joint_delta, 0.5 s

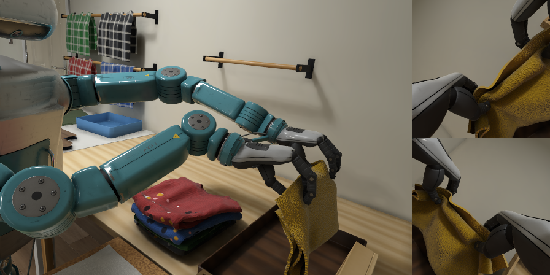R joints 83 -12 -51 58 -17 -70 60, 761 39 221, 60 -7 -79, 79 -9 61, 5, tips 14 42 122, 21 61 125, 4 62 126. L joints 116 28 -117 58 49 -7 63, 828 183 220, 57 -20 -79, -75 26 -61, 4, tips 22 -42 122, 21 -63 125, 4 -60 124. Torso joints 182. Base. Camera 696 -465 462, -22 93 -28, 96 25 8

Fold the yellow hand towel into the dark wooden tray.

R458455619545401498407495t504513495i499488495m500492497 L458548668552552416321496t496489495i500512496m500503499 T478 B500500500
